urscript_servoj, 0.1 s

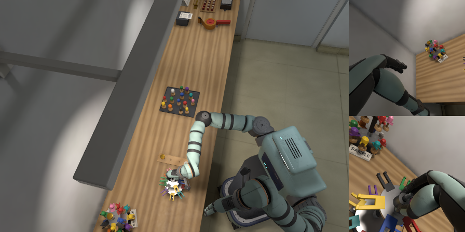R joints 99 50 -78 92 94 -106 132, 609 -142 218, 6 7 -100, 85 -53 1, 16, tips 13 23 104, 18 53 106, 4 50 105. L joints 151 45 -83 49 149 -131 84, 486 112 641, 0 0 -100, -100 0 0, 81, tips 13 10 103, 18 -89 104, 3 -90 105. Torso joints 223. Base. Camera 626 193 1498, -10 -49 -87, -95 30 -6
servoj([1.7289, 0.8752, -1.3603, 1.6137, 1.6467, -1.8423, 2.3051]) # right
rq_move(205) # right
set_thumb([0.013, 0.023, 0.104]) # right
set_index([0.018, 0.053, 0.106]) # right
set_middle([0.004, 0.050, 0.105]) # right
servoj([2.6382, 0.7938, -1.4493, 0.8528, 2.6055, -2.2788, 1.4739]) # left
rq_move(0) # left
set_thumb([0.013, 0.010, 0.103]) # left
set_index([0.018, -0.089, 0.104]) # left
set_middle([0.003, -0.090, 0.105]) # left
set_torso([0.223])
set_base([0.000, 0.000, 0.0000])

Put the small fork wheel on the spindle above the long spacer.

servoj([1.7302, 0.8739, -1.3635, 1.6122, 1.6506, -1.8470, 2.3153]) # right
rq_move(207) # right
set_thumb([0.013, 0.022, 0.104]) # right
set_index([0.018, 0.054, 0.106]) # right
set_middle([0.004, 0.051, 0.105]) # right
set_base([0.000, 0.000, 0.0003])
